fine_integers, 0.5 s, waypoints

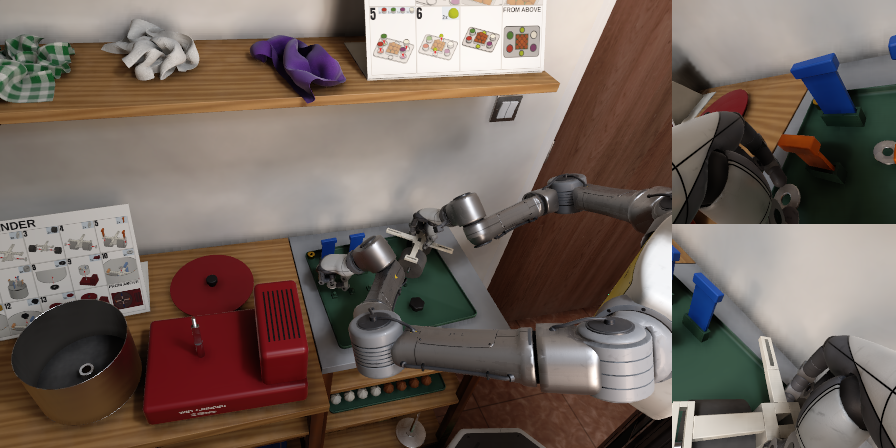R 629 -148 912, 1 4 -100, 96 -27 0, 18, tips 15 28 133, 17 77 135, 7 48 68, -11 46 60. L 732 131 853, 2 1 -100, -95 -31 -3, 11, tips 16 -31 122, 18 -69 124, 7 -48 71, -11 -45 63. Base. Camera 176 842 1915, 46 -58 -67, -74 -67 7
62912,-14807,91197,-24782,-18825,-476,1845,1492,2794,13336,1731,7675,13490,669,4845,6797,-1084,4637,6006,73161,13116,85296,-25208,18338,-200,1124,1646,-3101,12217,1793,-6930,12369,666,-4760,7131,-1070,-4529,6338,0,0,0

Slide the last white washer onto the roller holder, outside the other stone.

62860,-14779,91694,-24796,-18829,-495,350,1593,6798,11631,2317,3366,11592,670,4852,6798,-1081,4556,6074,70930,14226,85128,-24887,18902,-209,684,1646,-3404,12123,1828,-6540,12291,667,-4766,7251,-1070,-4481,6449,2,4,2
